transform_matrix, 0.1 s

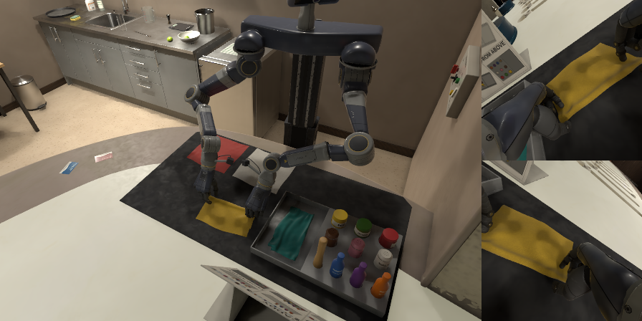R 475 -236 18, -11 14 -98, 98 -13 -13, 18, tips 15 23 124, 15 70 125, 6 43 74, -10 40 66, -21 39 59. L 482 -50 18, -15 -10 -98, -98 16 13, 18, tips 15 -23 124, 15 -70 125, 7 -44 74, -10 -40 66, -21 -39 59. Base. Camera 1193 233 989, -67 -31 -67, -38 92 -4
right matrix: 0.146 0.983 -0.111 0.475 0.981 -0.130 0.141 -0.236 0.125 -0.130 -0.984 0.018; gripper: 0.018; thumb: 0.015 0.023 0.124; index: 0.015 0.070 0.125; middle: 0.006 0.043 0.074; ring: -0.010 0.040 0.066; little: -0.021 0.039 0.059
left matrix: -0.144 -0.979 -0.147 0.482 -0.982 0.159 -0.098 -0.050 0.119 0.130 -0.984 0.018; gripper: 0.018; thumb: 0.015 -0.023 0.124; index: 0.015 -0.070 0.125; middle: 0.007 -0.044 0.074; ring: -0.010 -0.040 0.066; little: -0.021 -0.039 0.059
base: 0.000 0.000 0.000

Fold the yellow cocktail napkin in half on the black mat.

right matrix: 0.147 0.982 -0.120 0.474 0.982 -0.130 0.138 -0.235 0.120 -0.138 -0.983 0.017; thumb: 0.015 0.024 0.124; index: 0.015 0.069 0.125; ring: -0.010 0.040 0.065
left matrix: -0.144 -0.978 -0.150 0.482 -0.982 0.160 -0.097 -0.050 0.119 0.134 -0.984 0.017; thumb: 0.015 -0.024 0.124; index: 0.015 -0.070 0.126; middle: 0.006 -0.044 0.074; ring: -0.010 -0.041 0.066
